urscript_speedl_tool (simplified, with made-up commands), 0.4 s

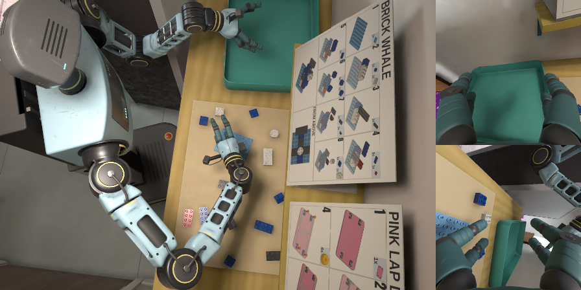R 0 991 289, -29 42 86, -13 -91 40, 66, tips 19 -40 125, 19 43 128, -19 43 128, -19 -43 128. L 115 870 596, 87 47 17, 4 28 -96, 112, tips 19 66 131, 19 -66 131, -19 -66 131, -19 66 131. Base. Camera 1147, -1 97 23, 100 1 0

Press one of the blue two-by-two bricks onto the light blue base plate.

right: speedl(in_tool([0.115, -0.125, -0.142, 0.52, 0.48, -0.04]), a=5)
right: rq_move(183)
right: set_thumb([0.000, 0.031, -0.019])
right: set_index([0.000, -0.035, -0.030])
right: set_middle([0.000, -0.035, -0.030])
right: set_ring([0.000, 0.035, -0.030])
left: speedl(in_tool([0.000, 0.001, 0.000, 0.00, 0.00, 0.00]), a=5)
left: rq_move(0)
left: set_thumb([0.000, 0.000, 0.000])
left: set_index([0.000, 0.000, 0.000])
left: set_middle([0.000, 0.000, 0.000])
left: set_ring([0.000, 0.000, 0.000])
set_base([0.000, 0.000, 0.000])
